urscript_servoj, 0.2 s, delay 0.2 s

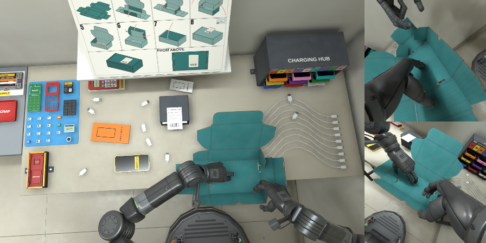R joints 36 45 -23 139 59 -99 58, 350 -154 941, -19 29 -94, 98 14 -15, 41, tips 15 19 124, 24 75 125, 6 76 125, -10 40 66, -21 39 60. L joints 62 27 -68 95 82 -65 -33, 438 -9 835, 2 -2 -100, 1 100 -2, 96, tips 15 8 122, 24 -106 124, 6 -107 125, -10 -41 66, -22 -39 60. Torso joints 266. Base. Camera 421 124 1984, 22 -1 -98, -6 -100 0
servoj([0.6203, 0.7865, -0.3993, 2.4296, 1.0355, -1.7269, 1.0122]) # right
rq_move(145) # right
set_thumb([0.015, 0.019, 0.124]) # right
set_index([0.024, 0.075, 0.125]) # right
set_middle([0.006, 0.076, 0.125]) # right
set_ring([-0.010, 0.040, 0.066]) # right
set_little([-0.021, 0.039, 0.060]) # right
servoj([1.0906, 0.4662, -1.1914, 1.6581, 1.4291, -1.1292, -0.5761]) # left
rq_move(0) # left
set_thumb([0.015, 0.008, 0.122]) # left
set_index([0.024, -0.106, 0.124]) # left
set_middle([0.006, -0.107, 0.125]) # left
set_ring([-0.010, -0.041, 0.066]) # left
set_little([-0.022, -0.039, 0.060]) # left
set_torso([0.266])
set_base([0.000, 0.000, 0.0000])

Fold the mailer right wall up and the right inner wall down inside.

servoj([0.6157, 0.7792, -0.6057, 2.4681, 0.8557, -1.7256, 1.2705]) # right
rq_move(141) # right
set_thumb([0.015, 0.018, 0.124]) # right
set_index([0.024, 0.076, 0.125]) # right
set_ring([-0.010, 0.040, 0.067]) # right
set_little([-0.021, 0.039, 0.059]) # right
servoj([1.0924, 0.4535, -1.2177, 1.6388, 1.4106, -1.1525, -0.5671]) # left
rq_move(31) # left
set_thumb([0.016, 0.008, 0.122]) # left
set_middle([0.008, -0.099, 0.128]) # left
set_little([-0.021, -0.039, 0.059]) # left
